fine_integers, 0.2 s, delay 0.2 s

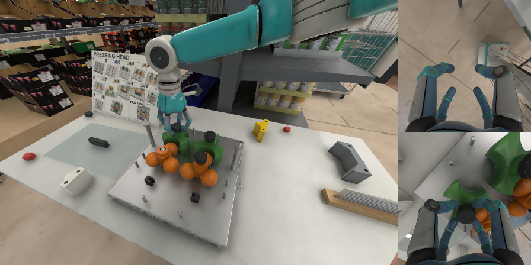R 495 -108 939, 0 1 -100, -76 65 1, 39, tips 0 -26 122, 27 0 122, 0 27 122, -27 0 122. L 272 421 1014, 1 0 -100, 67 -74 1, 54, tips 0 34 123, 33 0 123, 0 -34 123, -33 0 123. Base. Head -25 42. Camera 152 -35 1222, 67 -31 -67, -42 -91 0
49467,-10843,93935,13148,-28515,-103,3923,0,-2602,12190,2651,0,12224,0,2661,12228,-2654,0,12223,27162,42105,101413,29241,11305,153,5392,0,3377,12290,3334,0,12303,0,-3355,12308,-3325,0,12298,0,0,0,-4356,7314

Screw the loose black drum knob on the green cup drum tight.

49418,-10857,93958,20812,-23477,-90,2806,0,-2166,12289,2068,0,12235,0,2090,12233,-2073,0,12226,27155,42102,101398,29238,11307,145,5398,0,3309,12299,3331,0,12296,0,-3309,12317,-3307,0,12320,2,-3,1,-4341,7319
